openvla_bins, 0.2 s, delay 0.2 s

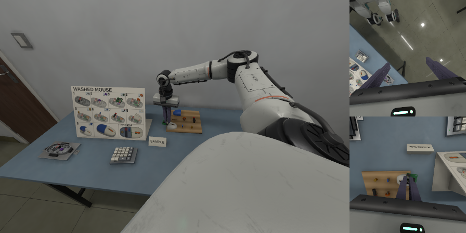R -42 23 697, 1 76 65, -97 -15 18, 9. L -550 142 36, 0 77 64, -61 51 -61, 128. Base. Head -52 40. Camera 553, 0 -77 -64

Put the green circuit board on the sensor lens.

106 152 99 128 141 138 12 128 128 128 128 128 128 255 128 128 128 128 128
